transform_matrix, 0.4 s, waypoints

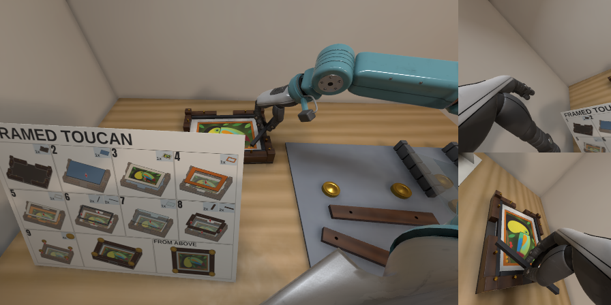R 496 -325 99, 6 -6 -100, 91 42 3, 5, tips 16 36 124, 24 56 125, 6 56 125. L 387 190 483, 31 0 -95, -95 0 -31, 96, tips 15 12 123, 21 -106 124, 4 -106 125. Base. Head -28 49. Camera 180 -37 457, 58 -31 -75, -47 -88 0
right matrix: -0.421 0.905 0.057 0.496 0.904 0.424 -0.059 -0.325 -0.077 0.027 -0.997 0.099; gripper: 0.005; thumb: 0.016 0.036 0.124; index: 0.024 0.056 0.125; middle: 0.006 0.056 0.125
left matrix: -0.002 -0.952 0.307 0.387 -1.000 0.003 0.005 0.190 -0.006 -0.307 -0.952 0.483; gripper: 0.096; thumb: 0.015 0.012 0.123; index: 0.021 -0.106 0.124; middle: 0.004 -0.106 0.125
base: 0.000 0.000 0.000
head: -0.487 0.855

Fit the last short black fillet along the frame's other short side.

right matrix: -0.668 0.739 0.086 0.561 0.737 0.673 -0.066 -0.245 -0.107 0.019 -0.994 0.099; gripper: 0.000; thumb: 0.017 0.047 0.120; index: 0.023 0.050 0.123; middle: 0.006 0.051 0.122
left matrix: -0.002 -0.952 0.307 0.387 -1.000 0.004 0.004 0.190 -0.005 -0.307 -0.952 0.483
